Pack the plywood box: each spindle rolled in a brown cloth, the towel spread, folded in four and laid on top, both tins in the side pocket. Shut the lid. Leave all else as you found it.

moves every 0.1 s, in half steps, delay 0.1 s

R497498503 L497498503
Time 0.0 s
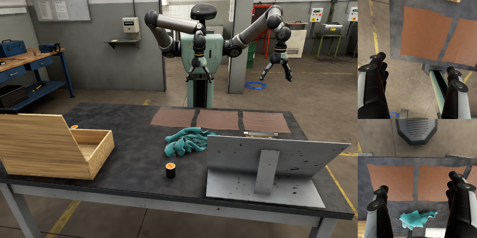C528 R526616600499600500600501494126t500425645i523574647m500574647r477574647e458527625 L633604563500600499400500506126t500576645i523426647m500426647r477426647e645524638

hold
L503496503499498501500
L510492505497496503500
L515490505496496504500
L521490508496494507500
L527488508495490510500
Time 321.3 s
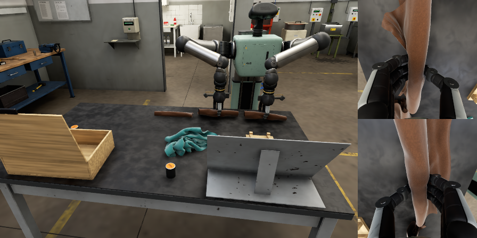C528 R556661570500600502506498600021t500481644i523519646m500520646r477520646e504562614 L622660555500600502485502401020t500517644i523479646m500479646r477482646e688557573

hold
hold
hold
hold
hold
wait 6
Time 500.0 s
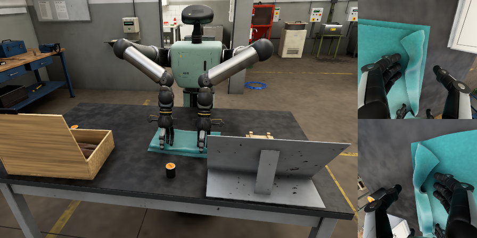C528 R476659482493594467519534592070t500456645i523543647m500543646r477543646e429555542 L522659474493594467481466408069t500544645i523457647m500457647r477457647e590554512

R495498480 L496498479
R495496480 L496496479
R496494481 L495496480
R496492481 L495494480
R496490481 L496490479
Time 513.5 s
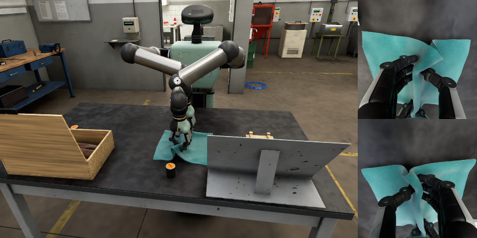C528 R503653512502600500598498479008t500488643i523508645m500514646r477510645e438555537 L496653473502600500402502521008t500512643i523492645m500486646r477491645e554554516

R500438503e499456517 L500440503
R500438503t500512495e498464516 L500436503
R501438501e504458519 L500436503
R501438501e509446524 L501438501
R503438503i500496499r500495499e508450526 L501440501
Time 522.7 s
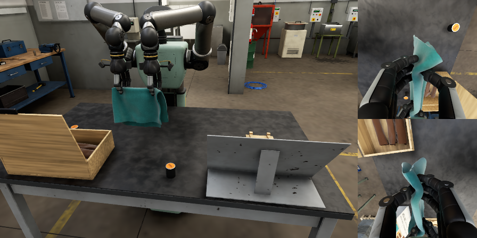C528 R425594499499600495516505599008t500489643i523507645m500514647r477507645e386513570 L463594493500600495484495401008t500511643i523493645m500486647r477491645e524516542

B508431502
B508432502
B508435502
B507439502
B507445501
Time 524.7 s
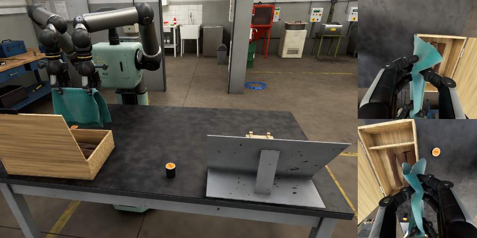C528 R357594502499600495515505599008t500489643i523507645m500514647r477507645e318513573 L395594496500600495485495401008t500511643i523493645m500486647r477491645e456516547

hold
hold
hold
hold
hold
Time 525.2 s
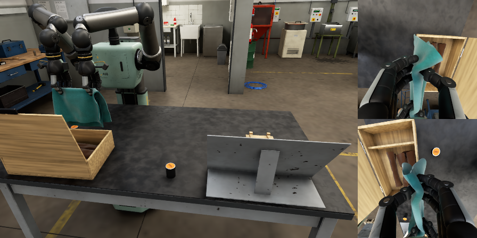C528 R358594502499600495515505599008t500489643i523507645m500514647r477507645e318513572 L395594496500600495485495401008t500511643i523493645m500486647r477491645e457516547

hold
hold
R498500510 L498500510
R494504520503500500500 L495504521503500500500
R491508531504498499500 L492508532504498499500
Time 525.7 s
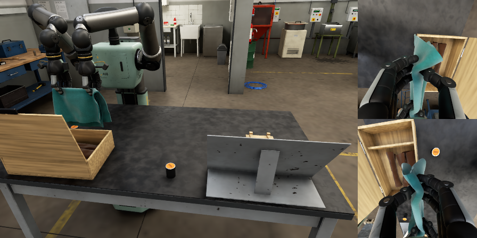C528 R357594504499600496515505599008t500489643i523507645m500514647r477507645e317513573 L395594498500600496485496401008t500511643i523493645m500486647r477491645e457516547

R487512539506498500500 L489512541506498500500
R486514543507498499500 L487514545506498500500
R487516545507498499500 L489516546507498499500
R486522541507498499500 L486522543507498499500
R486528535 L486528538506498500500
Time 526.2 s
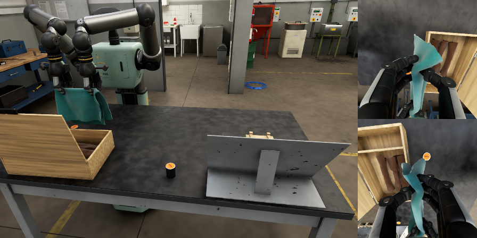C528 R354599515500600501513499599007t500489643i523507645m500514647r477508645e309514576 L391599509501600502486502401008t500511643i523493645m500486647r477491645e458517545

R486534526504500499500 L489534529506498500500
R488538519504498499500 L491538522
R491536511 L492536515
R493532507503500500500 L494532511503500500500
R496522507 L496522507
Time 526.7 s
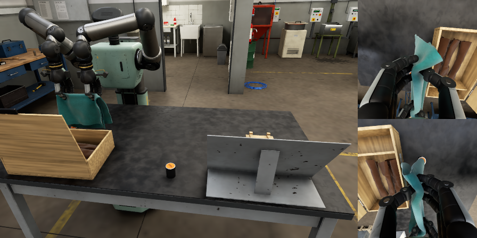C528 R350609519501600505513495599007t500489643i523507645m500514647r477508645e303519574 L388609514501600505487505401008t500511643i523493645m500486647r477491645e458522540

R497514506 L497516506
R498506504
L501500504
hold
hold
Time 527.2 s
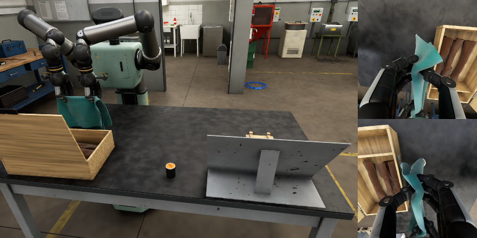C528 R350611519501600505513495599007t500489643i523507645m500514647r477508645e302520573 L387611515501600505487505401008t500511643i523493645m500486647r477491645e457523539

hold
hold
hold
L504500502
hold
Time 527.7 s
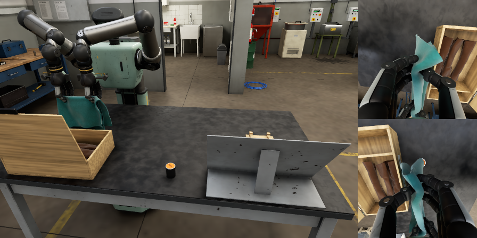C528 R350611519501600505513495599007t500489643i523507645m500514647r477508645e302520573 L388611515501600505487505401008t500511643i523493645m500486647r477491645e457523539

hold
hold
hold
hold
hold
hold
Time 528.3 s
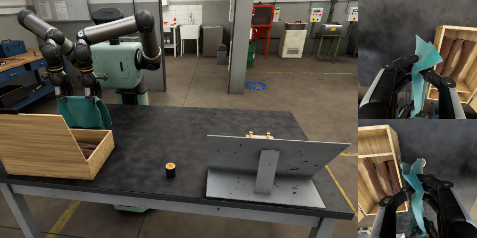C528 R350611519501600505513495599007t500489643i523507645m500514647r477508645e302520573 L388611515501600505487505401008t500511643i523493645m500486647r477491645e457523539

hold
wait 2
R499500493 L502500493
R499504482499500501500e514500489 L499502482497500500500
R497508467496500501500e519502485 L497508467496498501500
R494510456494500500500 L496512457496498501500
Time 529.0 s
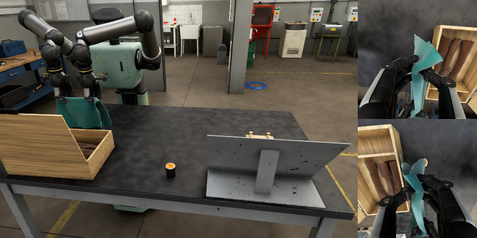C528 R350612516500600504513496599007t500489643i523507645m500514647r477508645e303520572 L387612512501600504487504401008t500511643i523493645m500486647r477491645e457524538

R493514449494500500500 L496514449494500500500e475508494
R492516445493500501500 L495516445492500500500e473508492
R495520445491500503500 L493520446490500501500e476514489
R495522445490500501500e508534462 L495522445491500503500
R493526446490500501500e503538462 L495526445491500503500
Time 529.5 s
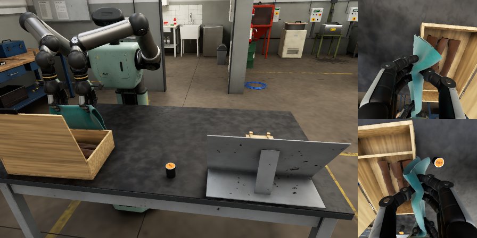C528 R348617500500600498513502599007t500489643i523507645m500514647r477508645e308525564 L385617496500600498487498401008t500511643i523493645m500486647r477491645e450527536

R492528447490500501500 L495528445490500501500
R495530447490500501500 L494530450490500501500
R494530450490500501500e508534468 L496532452490498501500
R494532450490500501500e503542465 L496534452490498501500
R494534453490500501500 L496536452490500501500
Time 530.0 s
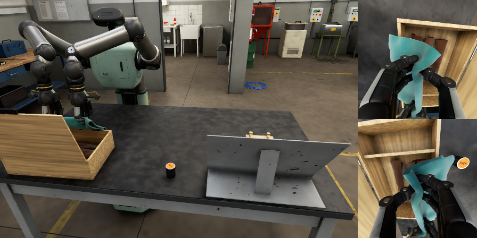C528 R346625486499600491513509599008t500489643i523507645m500514646r477508645e309531557 L384625482499600491487491401008t500511643i523493645m500486647r477491645e445532532

R494532459492500500500t500513494 L494532456491500503500
R497528465493500501500 L497528465493500501500
R498520474 L498520474493500501500
R499512484496500501500i500496498e503524486 L500514486
R499504493 L502504493
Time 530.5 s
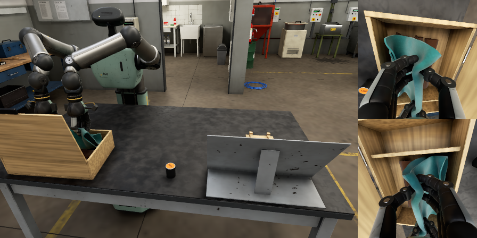C528 R344633476498599486513514598008t500489643i523507645m500514646r477508645e311539551 L382633472498599485487485402008t500511643i523493645m500486647r477491645e441539529

hold
hold
hold
hold
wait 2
R500506494497500500500 L502506493497500500500
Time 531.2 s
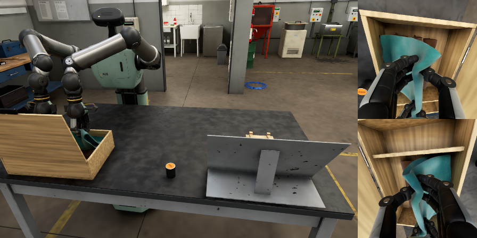C528 R344633475498599485513516598008t500489643i523506645m500514646r477508645e311540550 L382633471498599485487485402008t500511643i523493645m500486647r477491645e441539528

R501514483 L501516483
R499524473496500501500 L499524473496500501500
R498530466496498501500 L498528466496500501500e489540483
R498532463494500500500e511544473 L500532465494500500500e488548481
R498530463493500501500e511546476 L500532465493500501500e488546481
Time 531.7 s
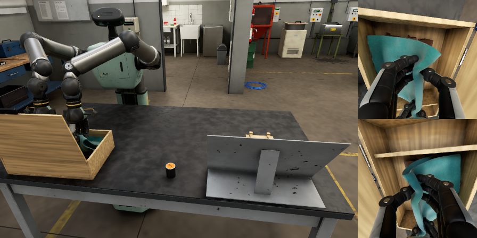C528 R344639469498598482512518598008t500489643i523506645m500514646r477508645e313545547 L382638465498598482487482402008t500511643i523493645m500486646r477491645e439545526

R497530465493500501500 L498530463493500501500e485546484
R498526466493500501500 L500526465493498501500
R498522469 L501524469
R498518474496500501500 L501518475496500501500
R499512482e512532486 L499514482e486534494
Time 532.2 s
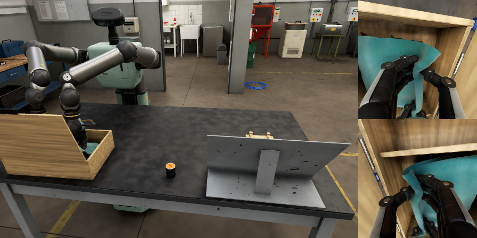C528 R343647458497597478513523597008t500488643i523506645m500514646r477508645e318555542 L381647454497597478488478403008t500512643i523493645m500486646r477492645e435556522

R500508489497500500500e506530489 L500508489497500500500e492530494
R499504496 Lr500505499
L501498501
L503498503
Lt500487494m500511497
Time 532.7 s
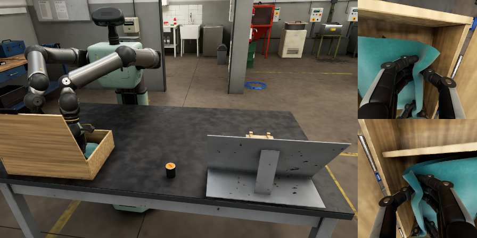C528 R343649456497597476513524596008t500488643i523506645m500513646r477508645e318558541 L381649452497597477487476404008t500512643i523493645m500486646r477492645e434559521

Rt500513494m500490497 Lm500510497
R501498504t500506497i500502500m500495498r500501500 Lt500494497i500497500m500505498r500499499
Rt500493500i500513502m500506500r500512501 Lt500507500i500487502m500494500r500488501
Rt500483501i500520502m500514500r500519501 L501498504t500517501i500480502m500487500r500481501
Rt500482501i500520501m500515500r500519501 Lt500518501i500481501m500486500r500481501
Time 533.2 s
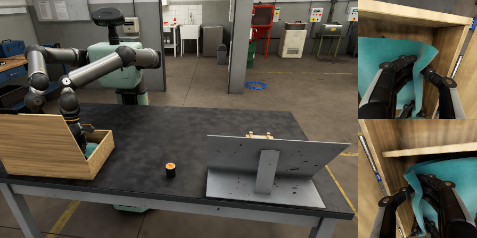C528 R343649456497597476513524596018t500483644i523516646m500518646r477516646e318558541 L381649452497597476488476404017t500517644i523483646m500482646r477483646e434559521

Rt500484501 L501498504t500516501m500488500
Rt500493500i500506500m500505500r500506500 Lt500507501i500495500m500494500r500495501
Rm500501500r500501500 Lm500498500
hold
R501500504 L501500504t500499500m500501500
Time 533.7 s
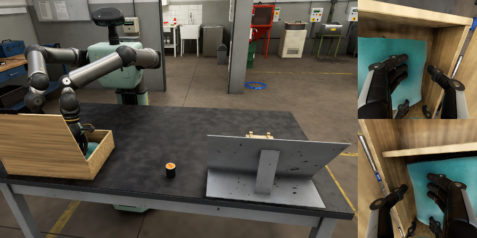C528 R343649456497597476513524596041t500470645i523529646m500528646r477528646e318558541 L381649452497597476488476404041t500531645i523472646m500471646r477472647e434559521

R501500507 L501500507
R501500507i500499500 L501500507
L503498506
R500498506 L503498506r500499500
R500496506 L503496506
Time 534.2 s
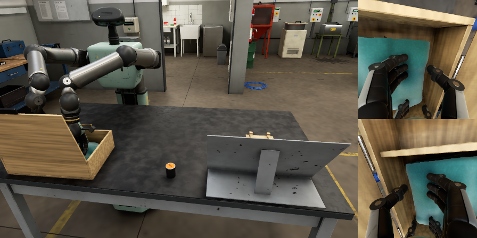C528 R343649457497597476512524596041t500470644i523528646m500528646r477528646e317558541 L381649452497597476488476404040t500530645i523472646m500472646r477473647e435558521

R501490504 L500490506
R503482506 L500482506
R501472510 L503472509
R501462513 L504462513
R502450517 L504450516
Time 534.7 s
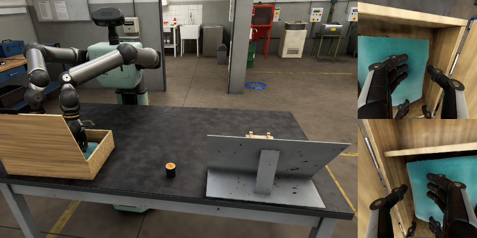C528 R343644458497597476513524596041t500470644i523528646m500528646r477528646e316554542 L381644454497597476487476404040t500530645i523472646m500472646r477472647e436555522

R505440520 L504440519
R502438523 L505438523
R503438524 L502438526
R503444524 L505444526500500500500
R503452524 L505454523
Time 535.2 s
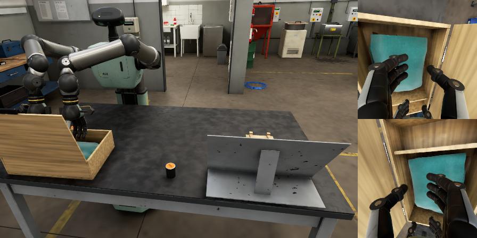C528 R344628463497597476513524596041t500470644i523528646m500528646r477528646e313545547 L382628459497597476487476404040t500530645i523472646m500472646r477472647e440545525

R502472517 L504472516
hold
hold
hold
R501498513t500498500i500503500m500502500r500503500 L517498503t500501500i500498500m500498500r500498500
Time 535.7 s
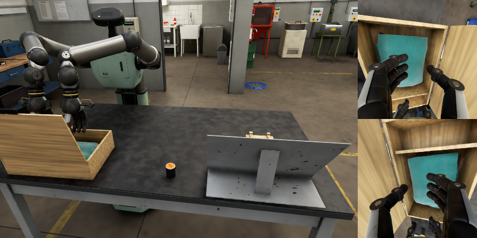C528 R344625465497597476513524596041t500470644i523528646m500528646r477528646e312543548 L382625461497597476487476404040t500530645i523472646m500472646r477472647e441543526

R502496526503500500500t500494500i500506500m500506500r500506500 L535496503t500505500i500495500m500494500r500495500
R503496541t500491500i500509500m500509500r500509500 L558496500499498501500t500508500i500492500m500491500r500492500
R504498551504500499500t500489500i500511500m500511500r500511500 L575496501t500511500i500489500m500489500r500489500
R502502561507500499500t500490500i500510500m500509500r500510500 L591496500t500512500i500488500m500488500r500488500
R504502565508500500500e478490518 L598496499499498499500t500510500e575490509
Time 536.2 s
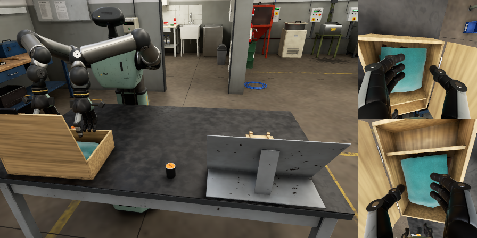C528 R345625476498598479513521597061t500460645i523539647m500539646r477539646e306541552 L398624460497597475488475404060t500539645i523461647m500461647r477461647e457541526

R504500568508500500500i500503500r500503500e477488519 L602496498
R503500571509500497500e475492518 L602496498499498501500
R502500572509500497500e473496518 L602500498
R502500569510500499500 L599504492500498500500
R502502567508500500500e483494516 L595510485
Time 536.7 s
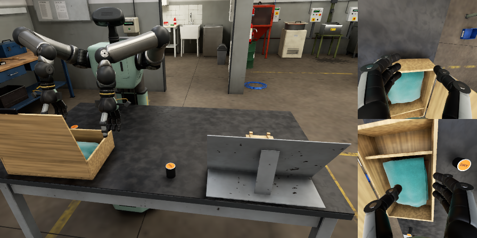C528 R346625495499599487513513598067t500457645i523542646m500541646r477542646e298538558 L426624458497597474490474404071t500545645i523457646m500456646r477456647e479540530

R501506568508500500500e487484521 L595518479500498500500
R502510569510498499500e487484521 L594524475e548536502
R504512568511500498500 L593526473499498499500e541540497
R502518564510500499500 L591528472e531534498
R501522562510500499500 L593526470500496500500e531538498
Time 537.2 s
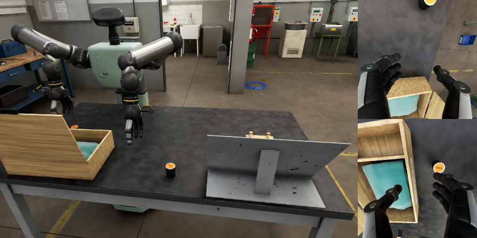C528 R346629512499600495513506599067t500457645i523542646m500541646r477542646e293536564 L452631451498597474491474404071t500546645i523456646m500456646r477456647e492548532

R501528559510500499500 L590526473e528540498
R501532554509500497500 L590526473
R501536542507500499500 L586524474e516534496
R499538531507500499500 L573520478499498499500e511532495
R499536523 L560516482
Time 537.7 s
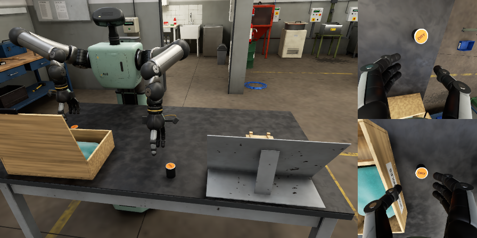C528 R347638525500600502513498599067t500457645i523542646m500541646r477542646e289541563 L475638443498597475493475404071t500546645i523456646m500456646r477456647e498557532

R500532514 L550512486
R498524510 L536508491
R497516508501500499500 L524504494
L511500498
R498502504
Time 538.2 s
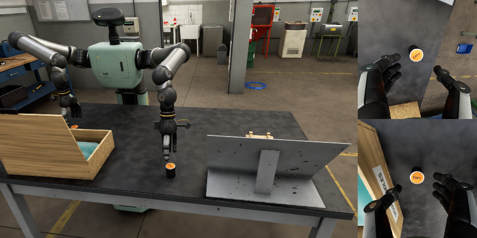C528 R347644527501600503513496599067t500456645i523542646m500541646r477542646e288544562 L484641440498597475493475404071t500546645i523456646m500456646r477456647e499559531

L498498504
L498498504
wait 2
L497496503
L494496503
hold
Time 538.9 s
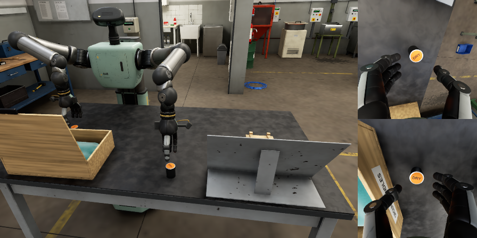C528 R347644527501600503513496599067t500456645i523542646m500541646r477542646e288544562 L484641440499597474494474404071t500546645i523456646m500456646r477456647e499559531

hold
L498498504
hold
R499504501t500504500i500497500m500497500r500497500 L500506503t500497500i500503500m500503500r500503500
R499514501t500502500i500499500m500499500r500499500 L501522501t500495500i500505500m500505500r500505500
R497526500t500508500i500496500m500496500r500496500 L503538500m500505500e500534492
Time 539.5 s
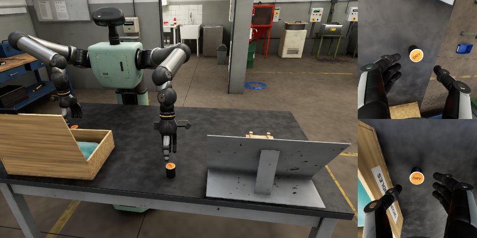C528 R347645527501600503513497599065t500458645i523540646m500540646r477540646e288545561 L484643440499597474494474404068t500544645i523458646m500458646r477458647e499560531

R499532499t500502500i500498500m500498500r500498500 L504548499t500499500i500501500m500501500r500500499
R499534499t500504500i500498500m500498500r500498500 L506554497t500495500i500503500m500503500r500502500
R499532501t500510499i500494500m500494500r500494500 L502550493t500499500i500501500m500501500r500501500
R497528503t500501500i500499500m500499500r500499500 L499542493t500497500i500502500m500502500r500502500
R497520503t500499500i500499500r500499500 L499528496t500499500
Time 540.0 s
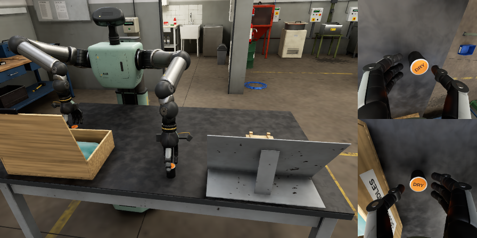C528 R347654526501600504513496599053t500466644i523536647m500536646r477536647e288550558 L485657438498597475494475403061t500540645i523462647m500461646r477461647e498569528

R500512503m500501500 L499516499
hold
hold
hold
hold
Rt500501500i500499500m500499500r500499500 Lt500499500i500501500m500501500r500501500
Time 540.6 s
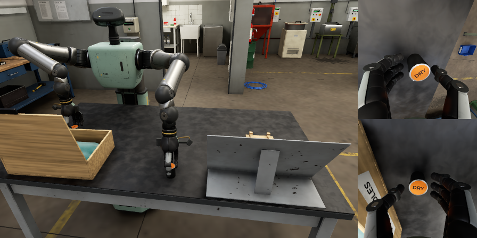C528 R347656526501600503513496599057t500462644i523536647m500537646r477536647e288551557 L485659437498597474494474404060t500540645i523462647m500462646r477462646e497570528

Rt500505500i500495500m500495500r500495500 Lt500495500i500505500m500505500r500505500
Rt500508500i500492500m500492500r500492500 Lt500492500i500508500m500508500r500508500
Ri500494500m500494500r500494500 Lt500489500i500511500m500511500r500511500
Rt500504500i500498500m500498500r500498500 Lt500488500i500512500m500512500r500512500
Rt500500501i500499500m500499500r500499500 Lt500497499i500501500m500501500r500501500
Rt500502500i500496500m500496500r500496500 Lt500494498i500502499m500502499r500502499
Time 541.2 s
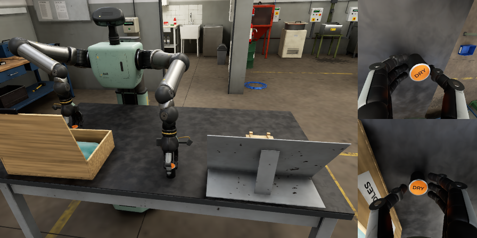C528 R347656526501600503513497599044t500469645i523530647m500531646r477530647e288551557 L485659437498597474494474404040t500530645i523474647m500472647r477474647e497570528

Rt500504500i500495500m500495500r500495500 Lt500490497i500503499m500505498r500503499
Rt500501500i500499500m500499500r500499500 Lt500488497i500506499m500508499r500506499
Rt500506499i500498500m500498500r500498500 Lm500508498
Rt500511497i500496499m500495499r500496499 Lt500490497i500505499m500511498r500504499
Rt500514496i500494498m500493498r500494498 Lt500490497i500504499m500514497r500503499
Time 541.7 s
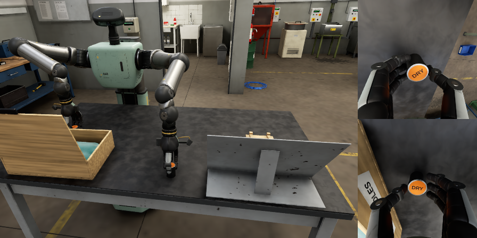C528 R347656526501600503513497599038t500473644i523526646m500528647r477526646e288551557 L485659437498597474494474404037t500525644i523477646m500470647r477478645e497570528

Rt500511497 Li500504499
Ri500496499m500490498r500496499 Lt500490498r500502500
Rt500506499i500498500r500498500
Rt500504500i500499501m500491499r500499501
Rt500503500i500501501m500492499r500501501
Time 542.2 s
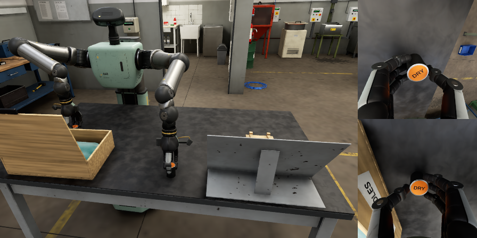C528 R347656526501600503513496599037t500475644i523521645m500530647r477521645e288551557 L485659437499597475494474404037t500526644i523478646m500471647r477480645e497570528

Rt500502500i500502501m500493499r500502501
Rt500501500m500494499r500503501
Ri500503500m500495499
Rt500501499
Ri500502500m500496499r500502500
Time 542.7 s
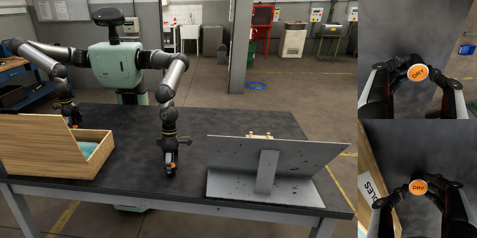C528 R347656526501600503513496599038t500473645i523524646m500529647r477523646e288551557 L485659437499597475494474404037t500526644i523478646m500471647r477481645e497570528

Rt500501500
Rt500502500m500495499r500501500
Rt500506499i500498500m500493499r500498500
Rt500511497i500496499m500491498r500495499
Rt500513496i500495499m500490498
R499498501i500495499m500489498r500495499
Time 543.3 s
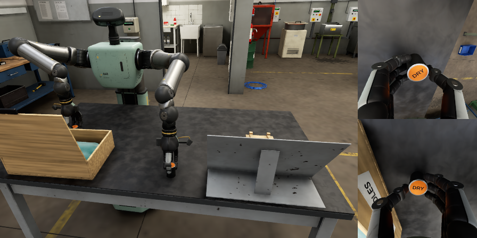C528 R347656526501600503513496599037t500475644i523521645m500529647r477521646e288551557 L485659437499597475494474404037t500526644i523478646m500471647r477481645e497570528

R499494501m500488498 L498490504
R499488501t500511497i500497500m500486497 L497480508
R498482504m500485496 L495468513
R498478504r500499499e505484506 L492460518
R498472504 L485458528
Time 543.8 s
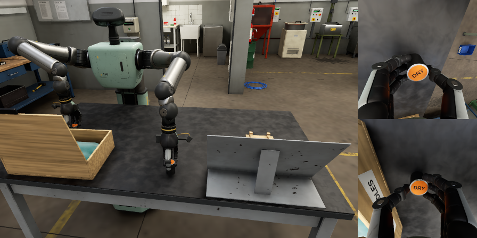C528 R347653526501600503513497599036t500476644i523519646m500529647r477519645e288549559 L484654439499597474494474404037t500525644i523478646m500471647r477481645e500567530

R499466501 L480460538
R499462501 L470468553
R497458503 L460478565500502500500
R496456501 L452486578
R496454498 L446488586500502500500
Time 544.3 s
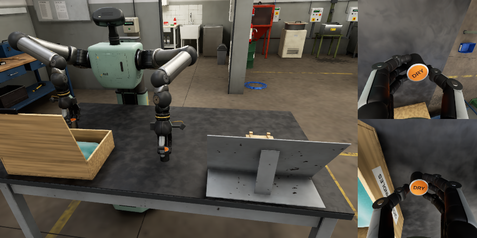C528 R347642526501600503513497599036t500476644i523519646m500529647r477518645e288543563 L475647454498596474493474404037t500525644i523478646m500471647r477481645e510563538

R493458493 L443490589501504501500e526494525
R491460487 L445490587e519492520
R486464483 L445490587501502499500e516494517
R482466478 L443490589501502499500e511496512
R478470474 L443490589503504500500e505490509
